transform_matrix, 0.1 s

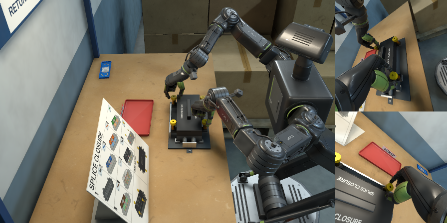R 524 -89 93, 1 0 -100, 100 -5 1, 17, tips 15 25 124, 15 70 125, 6 44 70, -10 41 63, -22 39 58. L 394 81 94, 1 2 -100, -43 90 1, 16, tips 14 -25 124, 16 -69 125, 6 -43 70, -10 -40 61, -21 -39 54. Base. Camera 490 1133 996, 4 -78 -63, -100 -3 -2
right matrix: 0.055 0.998 0.005 0.524 0.998 -0.055 -0.003 -0.089 -0.002 0.005 -1.000 0.093; gripper: 0.017; thumb: 0.015 0.025 0.124; index: 0.015 0.070 0.125; middle: 0.006 0.044 0.070; ring: -0.010 0.041 0.063; little: -0.022 0.039 0.058
left matrix: -0.902 -0.432 0.005 0.394 -0.432 0.902 0.016 0.081 -0.012 0.013 -1.000 0.094; gripper: 0.016; thumb: 0.014 -0.025 0.124; index: 0.016 -0.069 0.125; middle: 0.006 -0.043 0.070; ring: -0.010 -0.040 0.061; little: -0.021 -0.039 0.054
base: 0.000 0.000 0.000

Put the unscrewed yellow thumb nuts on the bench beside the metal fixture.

right matrix: 0.464 0.886 0.003 0.525 0.886 -0.464 -0.005 -0.089 -0.004 0.005 -1.000 0.092; index: 0.014 0.069 0.125; middle: 0.006 0.044 0.072; ring: -0.010 0.041 0.065; little: -0.021 0.039 0.059
left matrix: -1.000 -0.027 -0.002 0.394 -0.028 1.000 0.014 0.083 0.002 0.014 -1.000 0.093; thumb: 0.014 -0.026 0.124; middle: 0.006 -0.043 0.072; ring: -0.010 -0.040 0.063; little: -0.021 -0.039 0.056
